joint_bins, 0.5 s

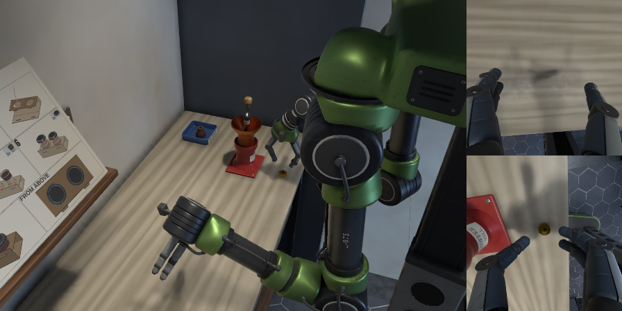R joints 21 -14 122 19 -76 149, 409 -316 71, -3 -1 -100, -98 -17 4, 45, tips 0 -32 145, 12 31 147, -12 31 147. L joints 19 -14 133 46 -103 85, 420 243 149, 38 3 -93, 9 -100 1, 126, tips 0 75 145, 12 -74 147, -12 -74 147. Torso joints 705. Base. Camera -71 783 976, 42 -68 -60, -85 -53 1

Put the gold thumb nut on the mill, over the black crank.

126 128 122 125 133 130 92 128 128 128 128 128 128 128 128 128 128 128 128 128 128 128 255 128 128 128 128 128 128 128 128 128 128 128 128 128
